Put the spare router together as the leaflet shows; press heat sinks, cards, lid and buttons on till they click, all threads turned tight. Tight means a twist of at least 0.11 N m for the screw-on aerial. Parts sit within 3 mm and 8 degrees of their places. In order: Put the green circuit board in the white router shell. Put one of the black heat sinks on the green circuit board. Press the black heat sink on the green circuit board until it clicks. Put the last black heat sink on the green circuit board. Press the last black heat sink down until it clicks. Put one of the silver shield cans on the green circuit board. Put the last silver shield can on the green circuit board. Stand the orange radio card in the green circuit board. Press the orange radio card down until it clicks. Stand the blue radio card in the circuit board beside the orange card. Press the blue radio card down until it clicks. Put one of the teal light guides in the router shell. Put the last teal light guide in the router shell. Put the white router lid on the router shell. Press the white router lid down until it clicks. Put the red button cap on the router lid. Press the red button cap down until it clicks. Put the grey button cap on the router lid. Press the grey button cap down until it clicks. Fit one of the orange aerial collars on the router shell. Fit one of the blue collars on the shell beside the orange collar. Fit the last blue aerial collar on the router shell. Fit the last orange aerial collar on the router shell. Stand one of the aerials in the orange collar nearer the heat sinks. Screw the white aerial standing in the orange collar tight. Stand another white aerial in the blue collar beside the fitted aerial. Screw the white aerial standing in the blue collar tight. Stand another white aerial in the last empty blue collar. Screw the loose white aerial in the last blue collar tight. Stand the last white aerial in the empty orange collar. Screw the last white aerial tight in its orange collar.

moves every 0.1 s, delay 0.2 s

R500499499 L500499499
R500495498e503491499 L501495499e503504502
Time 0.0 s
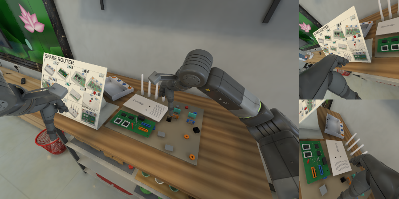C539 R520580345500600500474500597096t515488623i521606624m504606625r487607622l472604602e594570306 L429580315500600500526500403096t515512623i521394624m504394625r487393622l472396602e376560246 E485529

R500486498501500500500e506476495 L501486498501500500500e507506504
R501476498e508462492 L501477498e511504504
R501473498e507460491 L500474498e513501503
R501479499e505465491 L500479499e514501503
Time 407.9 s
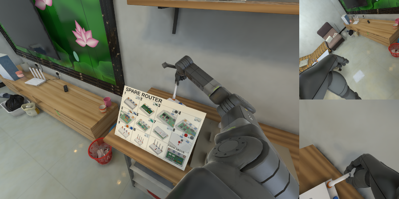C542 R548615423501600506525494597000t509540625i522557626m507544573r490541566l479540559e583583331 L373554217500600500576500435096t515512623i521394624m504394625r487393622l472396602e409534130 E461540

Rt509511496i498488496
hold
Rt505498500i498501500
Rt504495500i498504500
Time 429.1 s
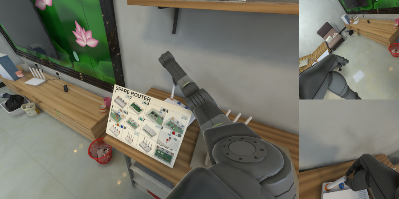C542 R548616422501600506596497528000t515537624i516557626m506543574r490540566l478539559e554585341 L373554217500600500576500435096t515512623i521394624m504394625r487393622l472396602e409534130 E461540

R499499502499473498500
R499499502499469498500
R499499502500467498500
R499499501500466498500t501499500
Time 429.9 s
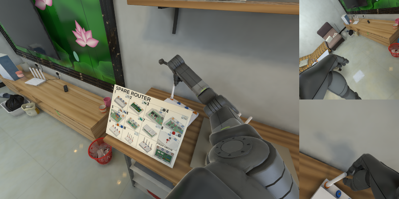C542 R547616423501600506550494586000t517535625i516557626m506543574r490540566l478539559e575587333 L373554217500600500576500435096t515512623i521394624m504394625r487393622l472396602e409534130 E461540

R500499501499467498500t499501500
R500499500500467498500
R500499501500468498500
R500499501500470498500
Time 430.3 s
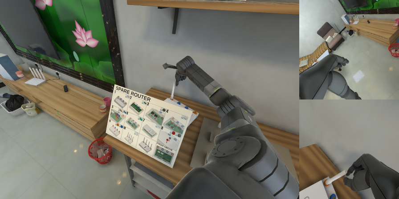C542 R548616423501600506507494600000t515536624i516557626m506543574r490540566l478539559e585584329 L373554217500600500576500435096t515512623i521394624m504394625r487393622l472396602e409534130 E461540

R500500501499471498500
R500500500499472498500
R499499501500471499500
R499499501500468498500
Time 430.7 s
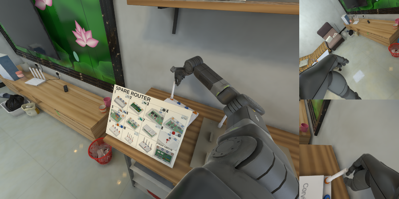C542 R548616423502600506468495595000t515537624i516557626m506543574r490540566l478539559e588581328 L373554217500600500576500435096t515512623i521394624m504394625r487393622l472396602e409534130 E461540

R499500501500467498500
R499500500500471498500
R498500499500483499500
Ri500499499
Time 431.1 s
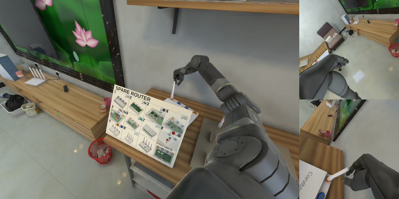C542 R548615423501600506430496571000t515537624i516558626m506543574r490540566l478539559e584581331 L373554217500600500576500435096t515512623i521394624m504394625r487393622l472396602e409534130 E461540

hold
R499499499
Ri501498499
hold
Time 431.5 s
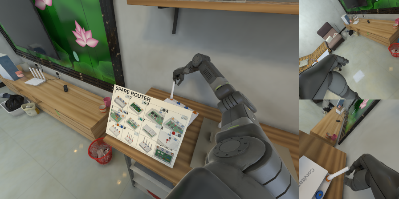C542 R547615423501600506428496570000t515537624i516558625m506543574r490540566l478539559e583581331 L373554217500600500576500435096t515512623i521394624m504394625r487393622l472396602e409534130 E461540

hold
Ri500498500
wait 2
Rt500502500i500497500
Rt500505500i501494500
Rt500505500
Ri501493499
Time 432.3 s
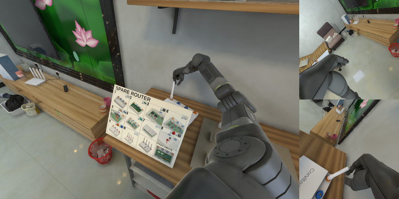C542 R548615423501600506428496570000t515538625i516558626m506543574r490540566l478539559e583581331 L373554217500600500576500435096t515512623i521394624m504394625r487393622l472396602e409534130 E461540

R499499500t500505499i501492498m500500499
Rt501510496i502489496m500500497r500501498l501500498
Rt501514495i503485495r500500497
Rm500500497l501501497
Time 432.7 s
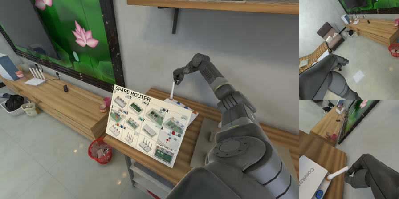C542 R548615423501600506428496570000t515542624i517552626m506544572r490541564l479539558e583581332 L373554217500600500576500435096t515512623i521394624m504394625r487393622l472396602e409534130 E461540

Rm500500497r500500497
Rt501511496i500489496m500500497r500500497l500500498
Rt500506498i499495498m500500497r500500497l500500498
Rt501509498i500493498r499501499
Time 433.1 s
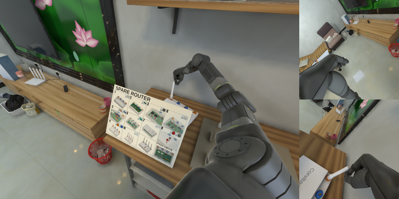C542 R547615423501600506428496570000t515541625i518551625m506544569r491540561l479540555e583581332 L373554217500600500576500435096t515512623i521394624m504394625r487393622l472396602e409534130 E461540

Rt500507499i500496499m500501500l500501500
Rt500507498m500500503r500501502l500500502
Rt501512496i501490497m500500501r500500501l500500501
Rt501510496i501491497m500500499r500500499
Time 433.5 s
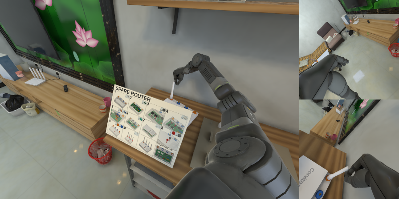C542 R547615423501600506428496570000t514541625i517552626m506544569r490541561l479540555e583581332 L373554217500600500576500435096t515512623i521394624m504394625r487393622l472396602e409534130 E461540

Rt502511496i502490496r500501498l500500498
Rm500500498r500501498
Rt502512496i502488496m500500498r500501498l500501498
R499500500t502514495i502487495m500500497
Rt501508497i501492497m500500499r499500500l501500500
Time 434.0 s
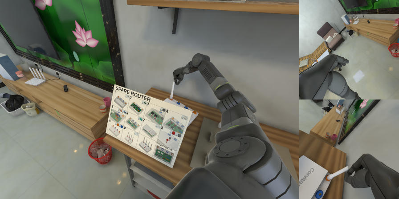C542 R548615423501600506428496570000t515542625i517552626m506544566r490542559l478541553e583581332 L373554217500600500576500435096t515512623i521394624m504394625r487393622l472396602e409534130 E461540

Rt501495499i500505499m500500505r500499504l500500502
Rt501486500i499514500m500499508l501498504
Rt500485500i498516500m500500507l500499503
Ri498516500m500499503r500500502
Rt500495500i499507500m500500502r500500502l500500502
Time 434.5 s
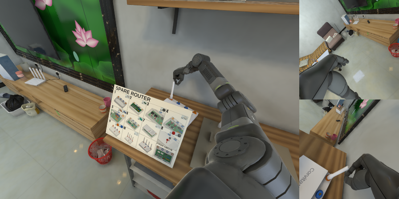C542 R548616423501600506428496570007t515531624i516563625m506543573r490541562l479540557e583581332 L373554217500600500576500435096t515512623i521394624m504394625r487393622l472396602e409534130 E461540

Ri500501500r500500502
Rr500500502
Ri500498500l501500501
Rr500499501
